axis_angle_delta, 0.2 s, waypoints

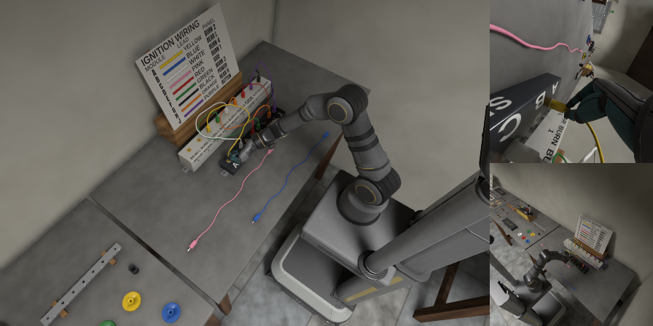R 539 98 929, 81 24 -54, -26 96 3, 0, tips 7 34 104, 13 48 107, 6 37 53. Base. Camera 136 560 1873, 31 -43 -85, -81 -59 1

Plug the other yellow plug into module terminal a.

position: 0.0 0.1 0.4; rotation: -0.63 0.77 -0.12 1.7; thumb: 0.7 1.7 -0.7; index: 0.4 -2.2 -1.0; middle: 0.0 0.0 0.1
base: 0.0 0.0 0.0
